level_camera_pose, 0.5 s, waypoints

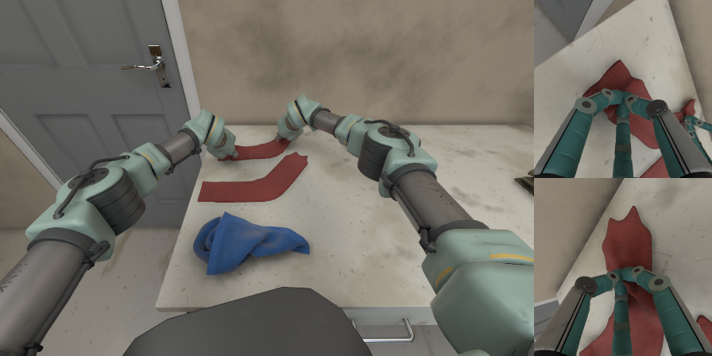R 65 465 754, -14 73 66, 15 68 -72, 0, tips 0 -6 147, 8 1 147, -7 1 147. L -136 465 650, 5 75 65, 5 -66 75, 0, tips 0 4 148, 7 -2 146, -6 -3 148. Base. Head -15 42. Camera 1271, 0 67 74, 100 0 0
R516616439486573566515568428000t500500500i500500500m500500500 L466616413505575565505434575000t500500500i500500500m500500500 B500500500 E500500

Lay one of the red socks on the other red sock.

R516610437486573566515568428042t500530479i465484469m535483468 L466610411505575565506434575043t500470478i468518471m534520467
